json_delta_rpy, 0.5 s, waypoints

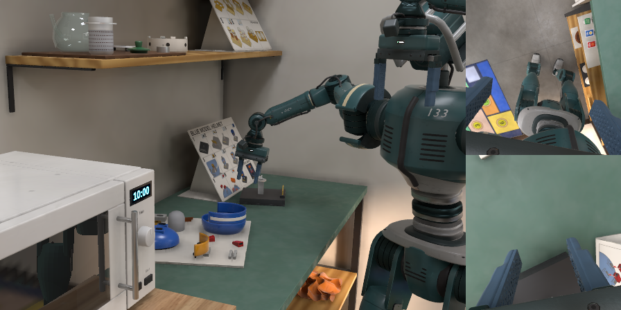R 68 -705 122, 11 -10 -99, 58 -80 14, 52. L 333 118 508, 0 0 -100, 0 -100 0, 110. Base. Camera 1262 796 619, -59 -78 -21, -80 60 2

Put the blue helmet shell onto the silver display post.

{"right": {"position": {"x": 78.4, "y": 48.4, "z": -3.9}, "rotation": {"roll": 1.2, "pitch": 5.9, "yaw": 45.6}}, "left": {"position": {"x": 0.1, "y": 0.1, "z": -0.1}}}
